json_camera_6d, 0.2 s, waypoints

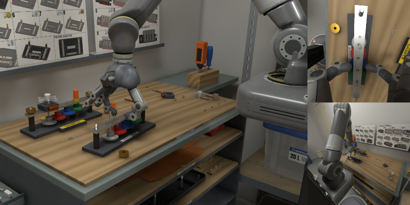R -103 44 1139, -6 94 32, -85 -22 48, 35, tips 0 -30 157, 30 123 158, 0 28 160, -30 120 161. Base. Camera 1375, 4 -95 -32
{"arm": {"position": [-0.103, 0.044, 1.139], "rotation": [-0.519, 0.249, -0.817, -0.853, -0.216, 0.476], "gripper": 0.035, "thumb": [0.000, -0.030, 0.157], "index": [0.030, 0.123, 0.158], "middle": [0.000, 0.028, 0.160], "ring": [-0.030, 0.120, 0.161]}, "base": [0.000, 0.000, 0.000]}

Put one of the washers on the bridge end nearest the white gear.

{"arm": {"position": [-0.104, 0.019, 1.130], "rotation": [-0.500, 0.254, -0.828, -0.864, -0.210, 0.457], "gripper": 0.035, "thumb": [0.000, -0.031, 0.158], "index": [0.030, 0.124, 0.157], "middle": [0.000, 0.028, 0.160], "ring": [-0.030, 0.124, 0.158]}, "base": [0.000, 0.000, 0.000]}
